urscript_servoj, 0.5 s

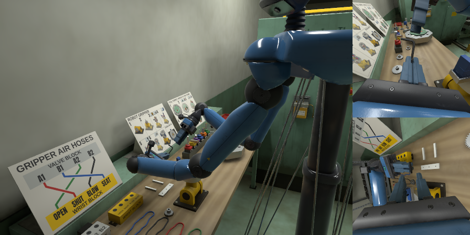R joints -5 12 113 40 -95 -157, 542 -32 1051, 31 67 -67, 7 -72 -69, 27. L joints 5 29 57 77 -100 68, 572 42 990, -11 -97 -21, -95 17 -26, 5. Torso joints 733. Base. Camera -56 989 1542, 49 -82 -29, -86 -50 -3
servoj([-0.0856, 0.2125, 1.9680, 0.6997, -1.6541, -2.7466]) # right
rq_move(183) # right
servoj([0.0841, 0.4974, 1.0028, 1.3445, -1.7513, 1.1935]) # left
rq_move(242) # left
set_torso([0.733])
set_base([0.000, 0.000, 0.0000])

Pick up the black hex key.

servoj([0.0850, 0.4944, 0.9995, 1.3682, -1.7541, 1.1804]) # left
rq_move(255) # left
set_base([0.000, 0.000, 0.0001])
